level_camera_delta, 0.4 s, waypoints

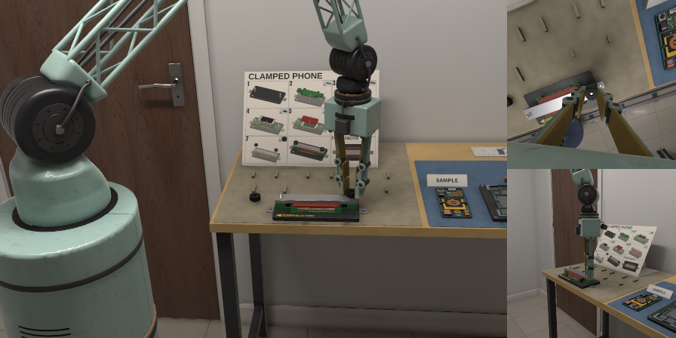R 213 728 1416, 0 100 0, 80 0 -59, 30. Base. Camera 801, -3 42 91, 100 6 0

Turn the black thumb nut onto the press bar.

R500500500500516500515 B500500500
